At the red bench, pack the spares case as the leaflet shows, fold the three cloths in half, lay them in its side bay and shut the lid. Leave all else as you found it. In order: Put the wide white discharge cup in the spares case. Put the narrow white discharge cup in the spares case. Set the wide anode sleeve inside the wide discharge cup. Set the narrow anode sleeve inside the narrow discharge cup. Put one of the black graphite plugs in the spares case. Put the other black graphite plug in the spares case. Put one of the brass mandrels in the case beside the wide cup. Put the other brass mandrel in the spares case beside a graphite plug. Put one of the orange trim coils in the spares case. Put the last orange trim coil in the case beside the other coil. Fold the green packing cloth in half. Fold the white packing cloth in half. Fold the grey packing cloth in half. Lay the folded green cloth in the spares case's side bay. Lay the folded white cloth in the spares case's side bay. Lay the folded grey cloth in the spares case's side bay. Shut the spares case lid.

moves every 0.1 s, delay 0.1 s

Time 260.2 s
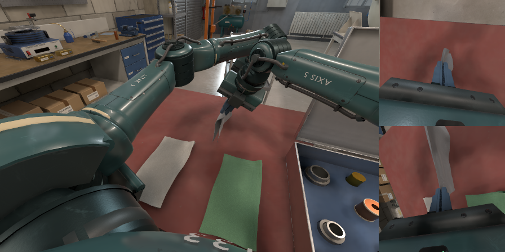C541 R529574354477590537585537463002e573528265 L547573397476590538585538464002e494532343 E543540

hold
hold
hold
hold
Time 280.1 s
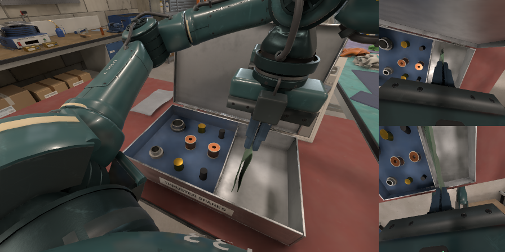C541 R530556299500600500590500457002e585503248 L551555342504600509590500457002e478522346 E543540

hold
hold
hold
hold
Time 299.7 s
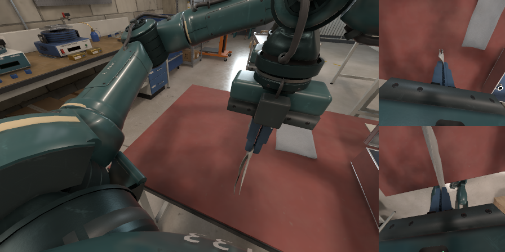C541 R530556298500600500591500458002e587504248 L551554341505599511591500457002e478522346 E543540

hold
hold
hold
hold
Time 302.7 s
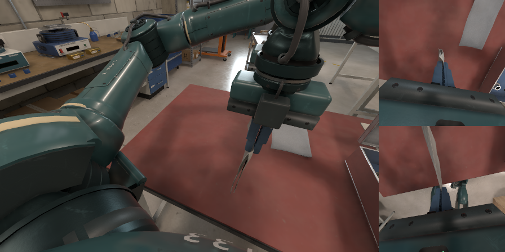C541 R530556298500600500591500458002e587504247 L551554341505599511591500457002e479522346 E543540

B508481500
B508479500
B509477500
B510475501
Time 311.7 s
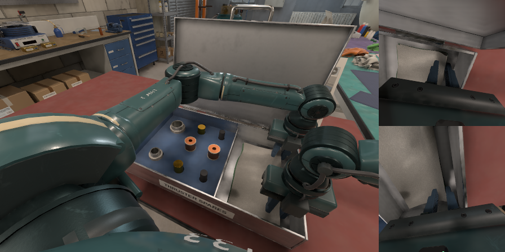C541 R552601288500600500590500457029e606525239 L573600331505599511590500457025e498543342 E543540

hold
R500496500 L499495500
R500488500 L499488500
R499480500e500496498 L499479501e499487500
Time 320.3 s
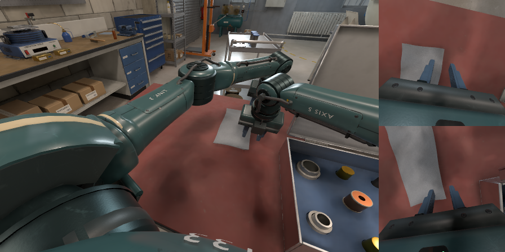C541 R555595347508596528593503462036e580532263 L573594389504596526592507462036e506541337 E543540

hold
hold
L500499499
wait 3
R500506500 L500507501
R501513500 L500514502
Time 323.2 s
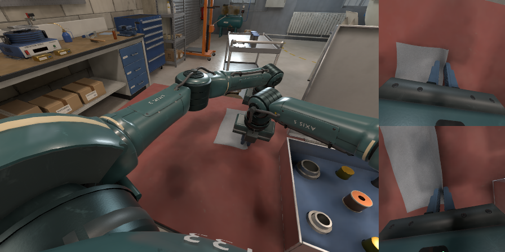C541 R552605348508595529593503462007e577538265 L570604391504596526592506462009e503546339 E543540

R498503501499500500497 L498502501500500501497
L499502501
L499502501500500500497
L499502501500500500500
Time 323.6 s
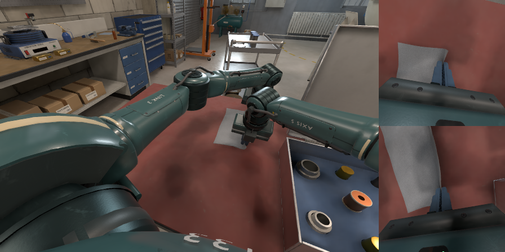C541 R552605349509596528592503462002e576538265 L569604391504596526592507462002e503546339 E543540

R498503500500500501497
L500502501500500501504
hold
R498503500500500500504 L499502501500500500500
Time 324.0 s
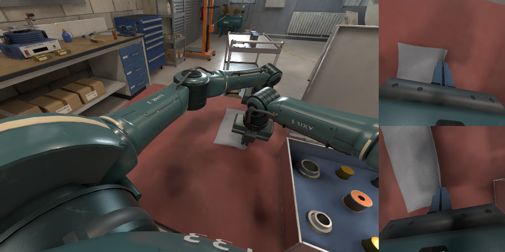C541 R552605348508596528592503462002e576538265 L569604391503596526592507462002e503546339 E543540

hold
hold
R497495500 L499494501
R496486500 L498485501e496489502
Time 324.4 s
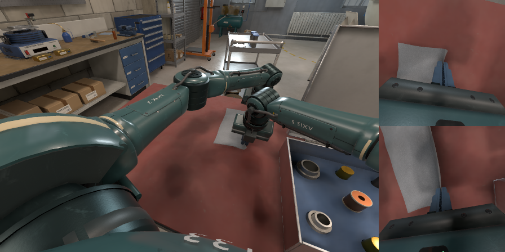C541 R552604348509595529592503462002e576537265 L569603391504596526592507462002e502546339 E543540

R496476499 L496475499e492483505
R496470497 L496469497
R496468495 L496467496
R495467495 L496467495
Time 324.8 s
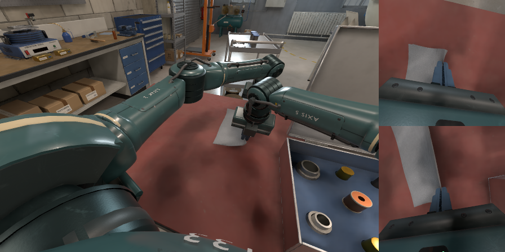C541 R550595348508595529592503462002e577531264 L568593390504596526592507462002e499539341 E543540

R495468494 L495467495
R495469493 L495469494
R494471491 L494471491
R494473488499500501500 L494473487
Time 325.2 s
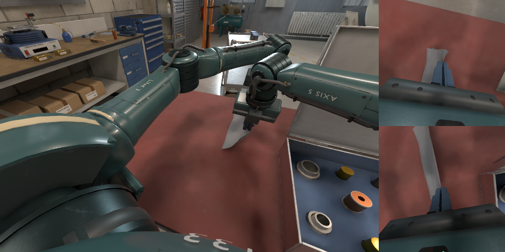C541 R548581345508595529592503462002e578523262 L565580388504596526592507462002e495533343 E543540

R492477483498500501500 L493477483
R492480479 L493480480499500500500e485487503
R491484476497501500500e506483490 L492484476498501499500
R490486473 L491486473
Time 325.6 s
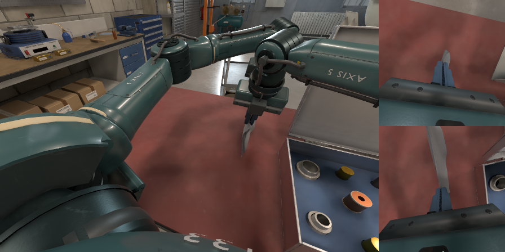C541 R545571337508596527592503462002e581516258 L562570380504597526592506462002e489528344 E543540

R489487471497501501500 L490488471498501499500
R489488471496501501500 L491488470
R489488471496501501500 L491488470498501499500
R489488471497501500500 L491488470
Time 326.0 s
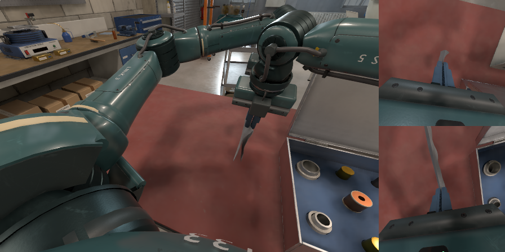C541 R540566326507597522592502460002e584511254 L558564368506597524592504460002e482526346 E543540

R489488470497501500500 L491488470498501500500
R490488470497501501500 L492488470498501500500
R489488471497501501500 L492488471498501499500e491492500
R489487471497501501500 L491488471
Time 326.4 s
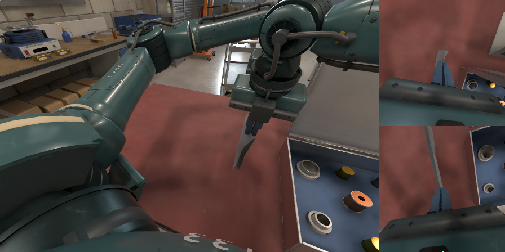C541 R536561313507598519591502459002e586506250 L555559355507597521591503459002e478524346 E543540

R489488470496501500500 L491488471498501499500
R490489471496501500500 L492489472
R492491478 L494491478
R494494485498500501500 L496494485499500499500
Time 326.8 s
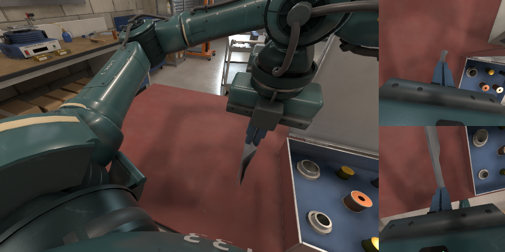C541 R532556302507599515591500458002e587503247 L551555344508598520591501458002e476522346 E543540

L498497493
R499500497
R500500500
R500500500
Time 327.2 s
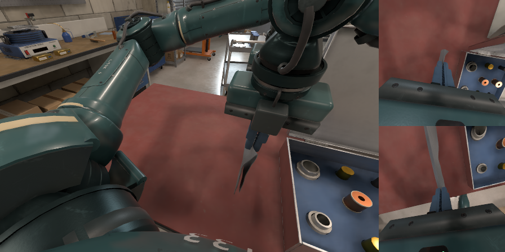C541 R530555298507599514591500458002e587502246 L550553340509598519591500458002e476521346 E543540

hold
hold
hold
hold
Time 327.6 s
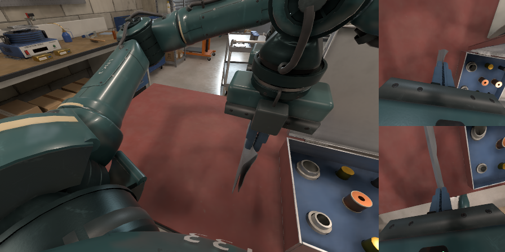C541 R530555298507599514591500458002e587502246 L550553340509598519591500458002e476521346 E543540

hold
hold
hold
hold
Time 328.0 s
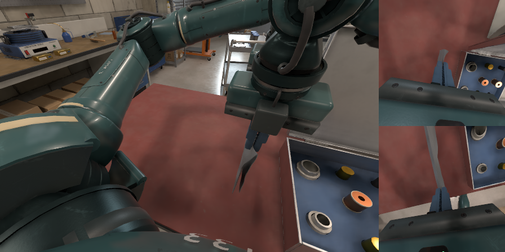C541 R530555298507599514591500458002e587502246 L550553340509598519591500458002e476521346 E543540

hold
hold
hold
hold
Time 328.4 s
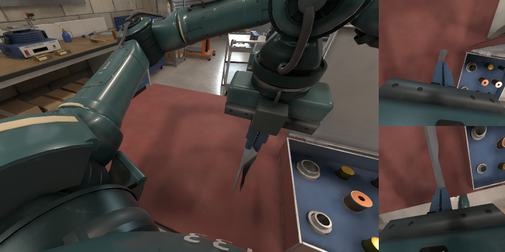C541 R530555298507599514591500458002e587502246 L550553340509598519591500458002e476521346 E543540

hold
hold
hold
hold
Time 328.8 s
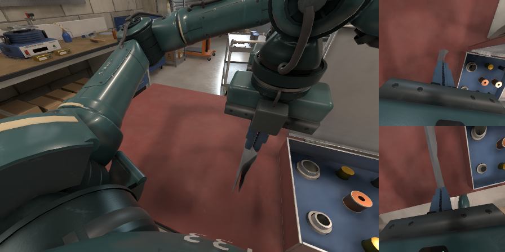C541 R530555298507599514591500458002e587502246 L550553340509598519591500458002e476521346 E543540

B501498500
B502495500
L501500500 B502491501
B503488501
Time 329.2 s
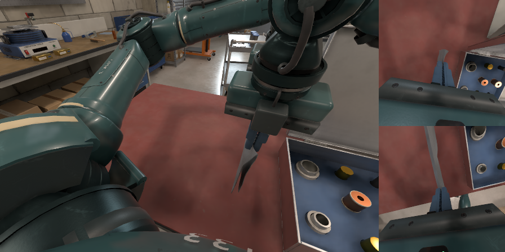C541 R530555298507599514591500458002e588502246 L550553340509598519591500458002e476521346 E543540

B504485501
B506483501
B506480502
B507477502
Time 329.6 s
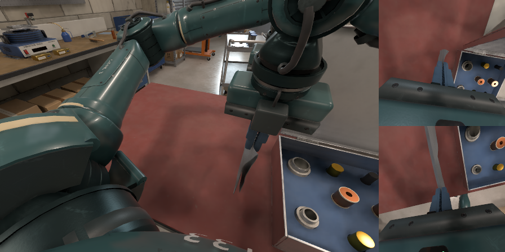C541 R530555298507599514591500458002e588502245 L550553340509598519591500458002e477521346 E543540

B508475502
B509473502
B509470503
B509468503
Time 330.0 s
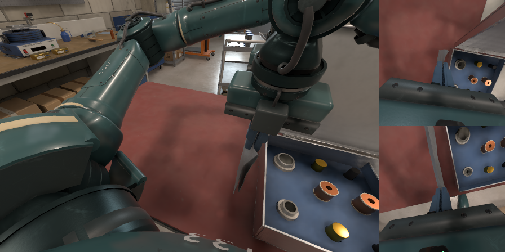C541 R530555298507599514591500458002e587502246 L550553340509598519591500458002e476521346 E543540

B510466503
B511464503
B512463503
B512461503
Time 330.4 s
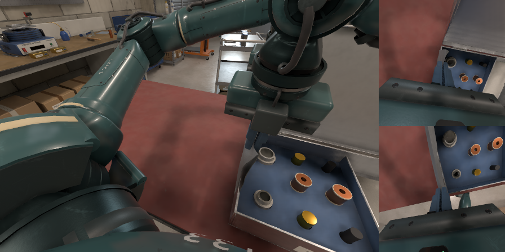C541 R530555298507599514591500458002e587502246 L550553340509598519591500458002e476521346 E543540

B512461503
B512460503
B512460503
B512460503
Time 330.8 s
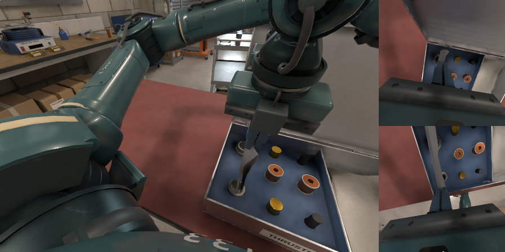C541 R530555298507599514591500458002e589502245 L550553340509598519591500458002e478521345 E543540

B512459503
B512460504
B512460504
B512461503
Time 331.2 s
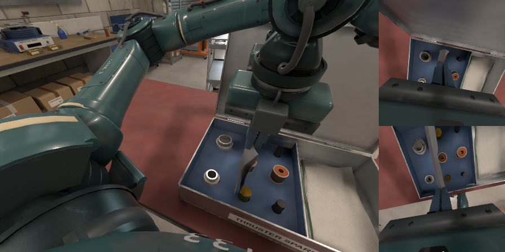C541 R530555298506599514591500458002e589502245 L550553340509598519591500458002e478521345 E543540

B512462503
B512464503
B511466503
B510467502
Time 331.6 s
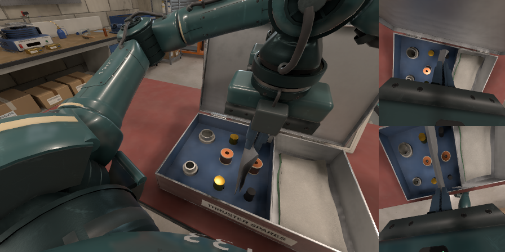C541 R530555298506599514591500458002e589502245 L550553340509598519591500458002e477521345 E543540

B509468502
B509470502
B508473503
B507476502
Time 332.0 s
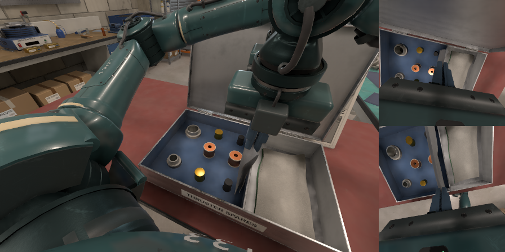C541 R530555298506599514591500458002e588502245 L550553340509598519591500458002e477521346 E543540

B506478502
B506481502
B505484501
B504487501
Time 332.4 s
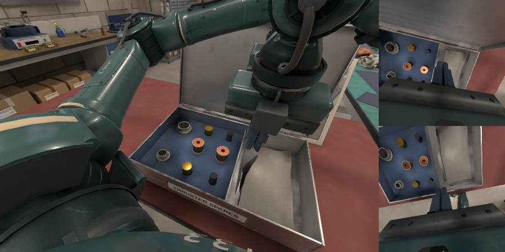C541 R530555298506599514591500458002e588502246 L550553340509598519591500458002e477521346 E543540

B503490501
B502493501
B502496500
hold
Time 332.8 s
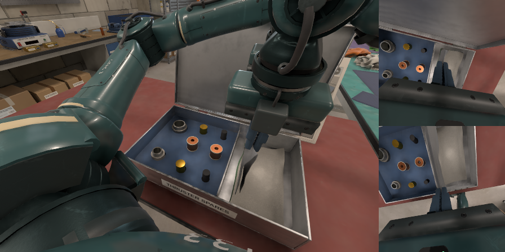C541 R530555298506599514591500458002e587502246 L550553340509598519591500458002e476521346 E543540

hold
hold
hold
hold
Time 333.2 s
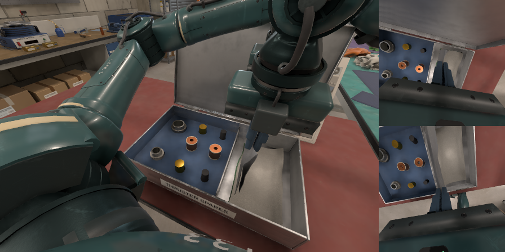C541 R530555298507599514591500458002e587502246 L550553340509598519591500458002e476521346 E543540

R500500500 L500500500
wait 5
R499505500 L499505501
R498511501 L499511502
R497516502 L498517503
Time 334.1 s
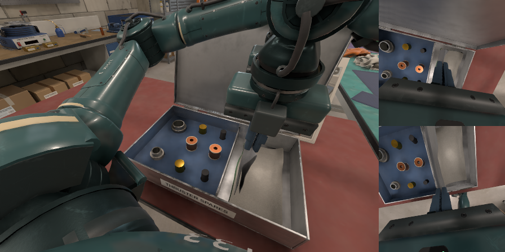C541 R530557299507599514591500458002e587503247 L550555340509598519591500458002e475522347 E543540

R497519503 L498519503500501500500
R497520503 L497520503
R497521502500501500500 L497521503
R497520502 L498521502
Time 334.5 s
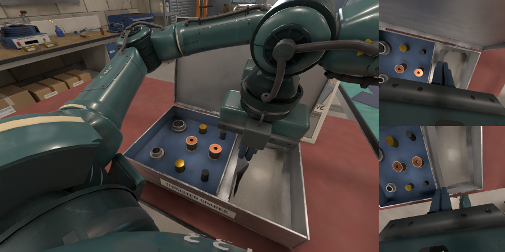C541 R529564300507599513590500457002e587505249 L549563341509598519590500457002e474526348 E543540

R497520502 L498520502
R497516501 L498516502
R499511500 L499511501
R504509498 L504509498
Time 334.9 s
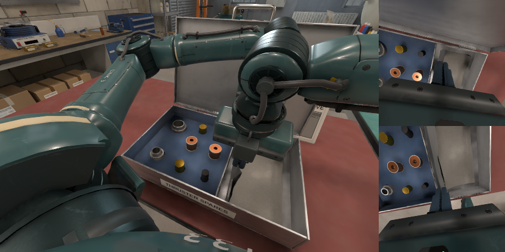C541 R528572301507599514590500457002e586509251 L548571342509598519590500457002e472530349 E543540

R509510495 L509509496
R514511493 L515511493
R518512491 L518512491
R522515490 L522516490e522501496
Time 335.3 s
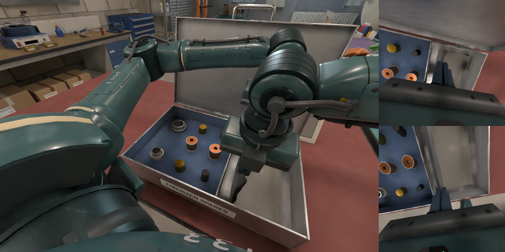C541 R533576298507599514590500457002e591511249 L553575340509598519590500457002e477532348 E543540

R525519488 L524520489e524503495
R526523488 L526523488
R526527487e520510485 L526526487
R525528488e519510485 L525528488
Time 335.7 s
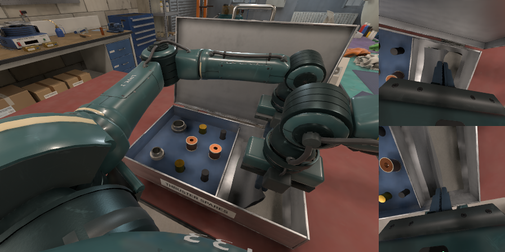C541 R544586293506599514590500457002e600515242 L564585335508598519590500457002e488535346 E543540

R523528489 L523528489
R518526491 L519525491500501499500
R514522493 L514522493
R509516496 L509516495
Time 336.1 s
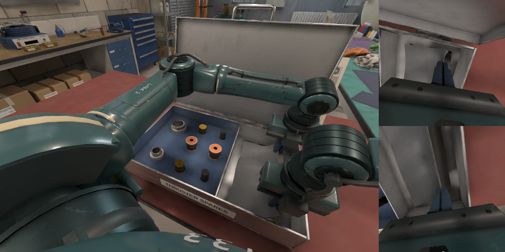C541 R552597289506599514590500457002e606521238 L572596331509598519590500457002e496540343 E543540

R506510498 L505510497
R503505499 L502505499
L501502500
hold
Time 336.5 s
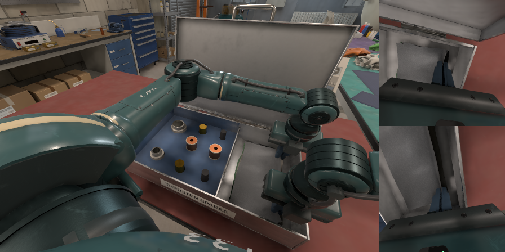C541 R553600288506599514590500457002e607522237 L573599330509598519590500457002e498542342 E543540

hold
R500499500500500500528 L500500500500500500528
hold
R500500500
hold
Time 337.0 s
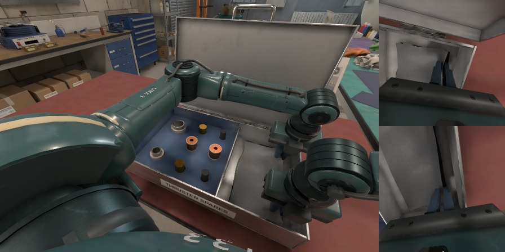C541 R553599288506599514590500457018e607522237 L573599330509598519590500457015e498542342 E543540

hold
hold
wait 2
R500499500 L500498500
R500495500e500493500 L500495500e500493500
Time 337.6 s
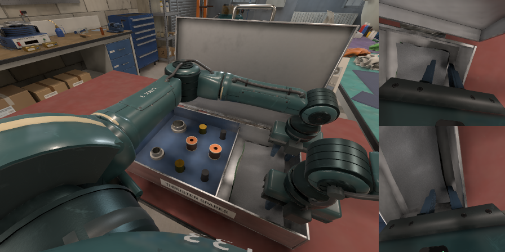C541 R553600288506599514590500457030e607522237 L573599330509598519590500457030e498542342 E543540

R500489500e500487500 L500489500e500488500
R500484500e500482500 L500484500e500483500
R500480500e500480500 L500480500e500480500
R500474500e500476499 L500475500e500476500
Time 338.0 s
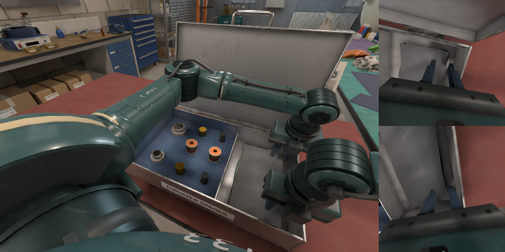C541 R553600288506599514590500457030e607520237 L573598330509598519590500457030e498540342 E543540

R500472500e500475498 L500472500e500475500
R500477500e500478499 L500476500e500478500
R500480500e500481500 L500480500e500481500
R500481500e500481500 L500481500e500481500
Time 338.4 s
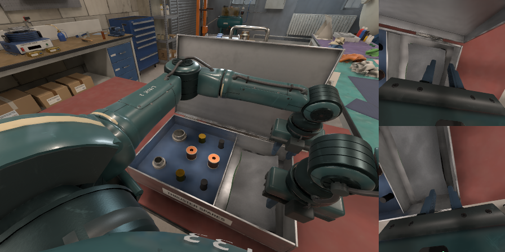C541 R553598288506599514590500457030e607520237 L573597330509598519590500456030e498540342 E543540

R500481500e500481500 L500481500e500481500
R500482500e500481500 L500482500e500481500
R500482500e500481500 L500482500e500481500
R500482500e500482500 L500482500e500482500
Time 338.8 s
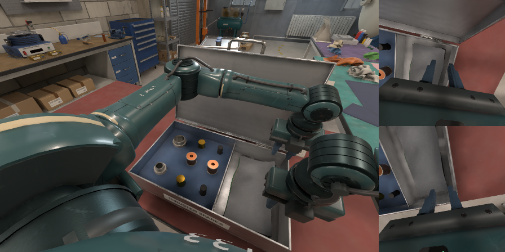C541 R553598288506599514590500457030e607521237 L573597330509598519590500457030e498540342 E543540

R500482500e500482500 L500481500e500482500
R500481500e500482500 L500481500e500482500
R500482500e500482500 L500482500e500482500
R500482500e500482500 L500483500e500482500
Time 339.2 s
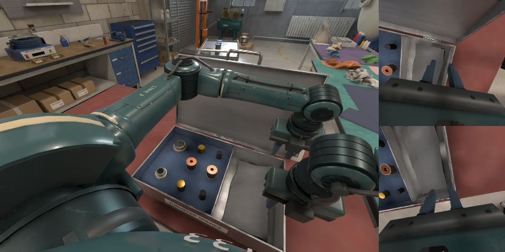C541 R553597288506599514590500457030e607520237 L573596330509598519590500457030e498539342 E543540

R500483500e500482501 L500483500e500482500
R500480500e500480500 L500480500e500480500
R500480500e500480500 L500480500e500480500
R500481500e500481500 L500481500e500481500
